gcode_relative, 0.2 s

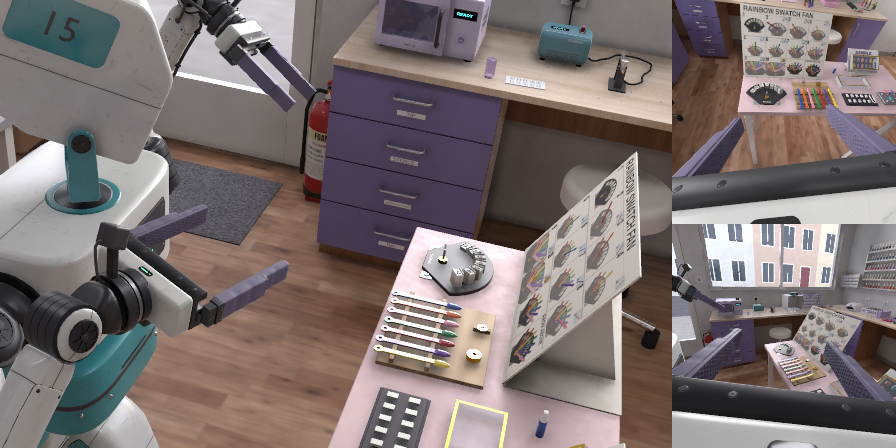R 326 -83 350, 39 92 -7, 91 -40 -12, 128. L 235 480 298, 82 -15 -55, -1 -97 24, 128. Base. Camera 625 -940 963, -17 83 -53, 96 26 9

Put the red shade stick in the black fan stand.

T2 G91 G1 X33.6 Y-0.8 Z-9.6 A0.8 B3.7 C0.7 S128.0
